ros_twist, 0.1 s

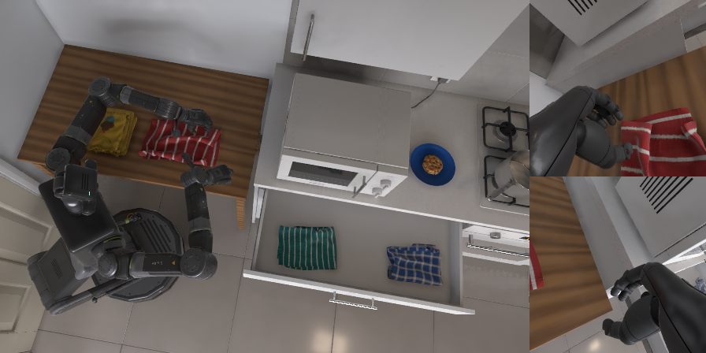R 541 -118 959, 0 0 -100, 100 -2 0, 35, tips 16 22 125, 24 72 125, 6 72 126, -10 40 66, -22 39 59. L 584 122 939, 0 0 -100, -93 37 0, 35, tips 15 -22 124, 21 -72 125, 4 -72 126, -13 -73 122, -28 -75 109. Base. Camera 349 -611 2441, 22 26 -94, 84 -55 5

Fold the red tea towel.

right_twist: {linear: {x: -0.029, y: 0.133, z: -0.014}, angular: {x: 0.00, y: 0.01, z: -0.28}}
right_gripper: {position: 0.035}
right_thumb: {thumb_x: 0.000, thumb_y: 0.000, thumb_z: 0.000}
right_index: {index_x: 0.000, index_y: 0.000, index_z: 0.000}
right_middle: {middle_x: 0.000, middle_y: 0.000, middle_z: 0.000}
right_ring: {ring_x: 0.000, ring_y: 0.000, ring_z: 0.000}
right_little: {little_x: 0.000, little_y: 0.000, little_z: 0.000}
left_twist: {linear: {x: 0.053, y: 0.055, z: -0.089}, angular: {x: -0.04, y: 0.03, z: -0.61}}
left_gripper: {position: 0.035}
left_thumb: {thumb_x: 0.000, thumb_y: 0.000, thumb_z: 0.000}
left_index: {index_x: 0.000, index_y: 0.000, index_z: 0.000}
left_middle: {middle_x: 0.000, middle_y: 0.000, middle_z: 0.000}
left_ring: {ring_x: 0.000, ring_y: 0.000, ring_z: 0.000}
left_little: {little_x: 0.000, little_y: 0.000, little_z: 0.000}
cmd_vel: {linear: {x: 0.000, y: 0.000}, angular: {z: 0.00}}
